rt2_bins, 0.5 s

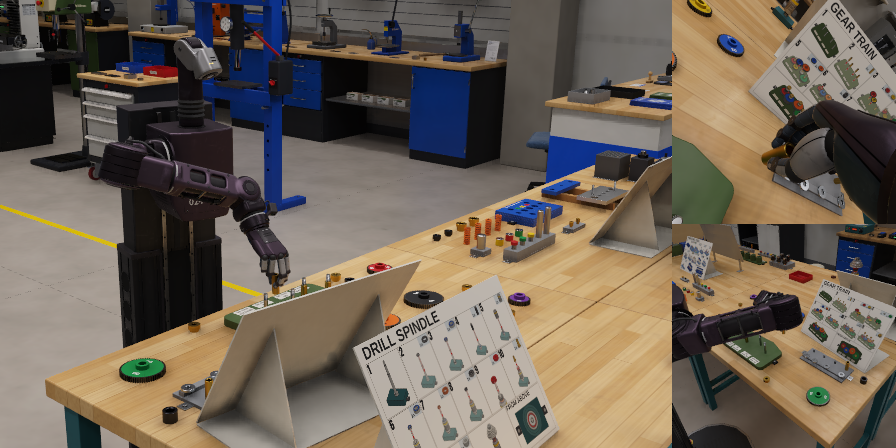R 488 -24 1006, 0 0 -100, 99 14 0, 9, tips 13 29 104, 20 50 105, 5 50 105, -9 36 47, -18 35 43. Base. Camera 2008 -935 1671, -78 55 -29, 57 82 2

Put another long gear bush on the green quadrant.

0 76 191 129 128 128 181 255 128 128 128 128 128 128 128 128 128 128 128 128 128 128 128 128 128 128
